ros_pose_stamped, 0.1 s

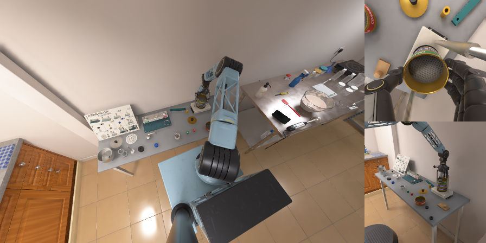R 779 -399 175, 0 0 -100, 93 37 0, 100, tips 0 -61 178, 30 55 179, 0 63 179, -30 55 179. Camera 3 176 1201, 48 -20 -85, -39 -92 0
pose: {position: {x: 0.7793, y: -0.3993, z: 0.1745}, orientation: {x: 0.561, y: 0.828, z: 0.002, w: 0.002}}
gripper: {position: 0.1001}
thumb: {thumb_x: 0.0000, thumb_y: -0.0607, thumb_z: 0.1777}
index: {index_x: 0.0303, index_y: 0.0546, index_z: 0.1789}
middle: {middle_x: 0.0000, middle_y: 0.0628, middle_z: 0.1787}
ring: {ring_x: -0.0303, ring_y: 0.0551, ring_z: 0.1791}

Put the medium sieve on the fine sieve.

pose: {position: {x: 0.7792, y: -0.3993, z: 0.1753}, orientation: {x: 0.561, y: 0.828, z: 0.002, w: 0.003}}
gripper: {position: 0.0865}
thumb: {thumb_x: 0.0000, thumb_y: -0.0597, thumb_z: 0.1776}
index: {index_x: 0.0303, index_y: 0.0541, index_z: 0.1789}
middle: {middle_x: 0.0000, middle_y: 0.0623, middle_z: 0.1787}
ring: {ring_x: -0.0303, ring_y: 0.0547, ring_z: 0.1791}
